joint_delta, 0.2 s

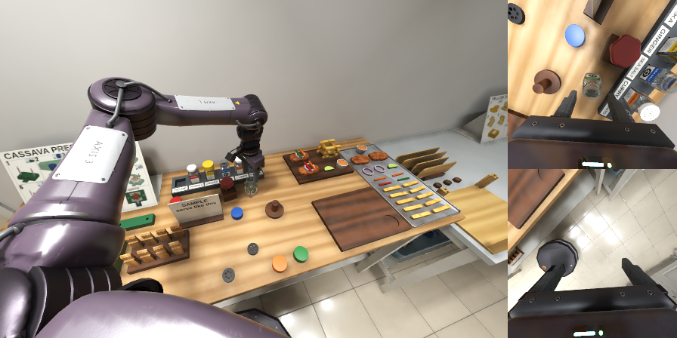R joints 7 130 -15 105 -72 37 103, 362 -507 268, 0 0 -100, 0 -100 0, 110. L joints 107 29 -120 78 -72 19 -73, 571 203 120, 0 0 -100, 51 86 0, 58. Torso joints 766. Base. Head 20 44. Camera 133 27 620, 67 25 -70, 34 -94 0

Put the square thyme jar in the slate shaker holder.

R499500501499500500500500 L480496498492514489505500 B500500500
